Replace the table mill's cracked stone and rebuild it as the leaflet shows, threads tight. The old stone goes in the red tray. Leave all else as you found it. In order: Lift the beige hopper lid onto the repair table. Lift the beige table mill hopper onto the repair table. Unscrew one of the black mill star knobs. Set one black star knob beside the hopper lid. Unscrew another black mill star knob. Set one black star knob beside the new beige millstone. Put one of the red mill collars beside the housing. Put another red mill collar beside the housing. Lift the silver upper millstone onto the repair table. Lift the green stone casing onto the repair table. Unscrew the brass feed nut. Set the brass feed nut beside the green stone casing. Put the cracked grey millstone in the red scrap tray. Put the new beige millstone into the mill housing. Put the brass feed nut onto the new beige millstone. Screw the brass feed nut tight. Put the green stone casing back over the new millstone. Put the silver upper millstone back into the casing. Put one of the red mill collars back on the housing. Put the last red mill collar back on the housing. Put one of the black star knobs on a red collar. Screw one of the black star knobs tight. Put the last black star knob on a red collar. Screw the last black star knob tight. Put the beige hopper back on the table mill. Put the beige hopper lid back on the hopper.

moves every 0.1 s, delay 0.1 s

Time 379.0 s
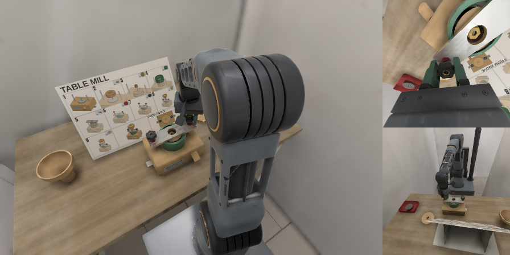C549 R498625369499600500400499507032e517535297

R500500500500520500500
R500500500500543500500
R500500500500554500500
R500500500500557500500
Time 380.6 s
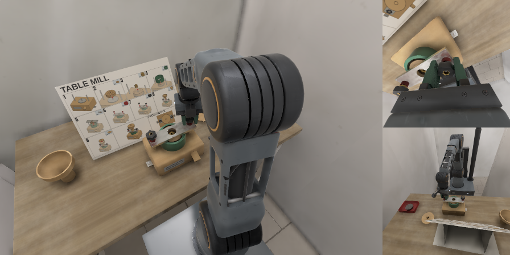C549 R498625369500600499600500492032e517535297

R500500502501558500500
R500500502501558500500
R500500502501557500500
R501500502501557500500
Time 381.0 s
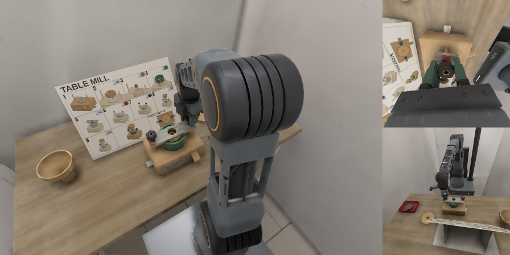C549 R498625369500600499558499418032e517535297

R501500502501557500500
R501500502501557500500
R501500501501558499500
R501500501501556499500
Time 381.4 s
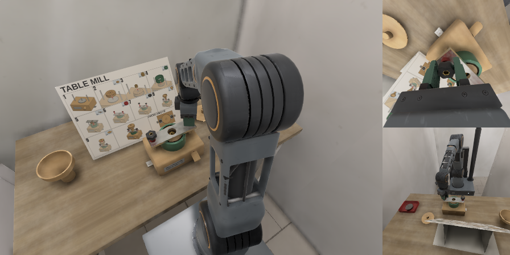C549 R497625369500600499475499403032e517535297

R501500501500538500500
R501500501500515500500
hold
hold
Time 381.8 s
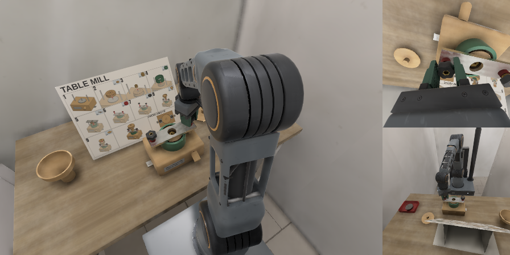C549 R497625369500600499443499418032e517535297

R500500500500500500500
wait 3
R501500500500499500514
hold
R501500500500500500500
hold
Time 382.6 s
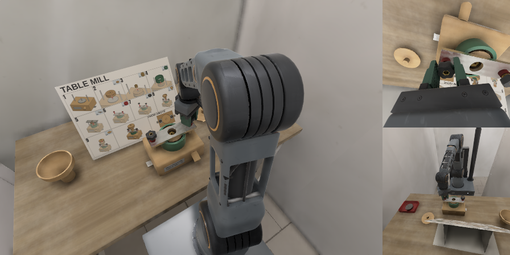C549 R498625369500600499444499417032e517535297

R500500500
hold
R500500500500494500500
R500500501500473499500
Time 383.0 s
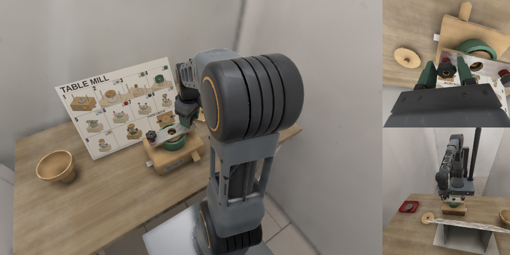C549 R498625369500600499444499417046e517535297

R500500501500453499500
R500500500500444500500
R501500500500442500500
R501500500500443500500
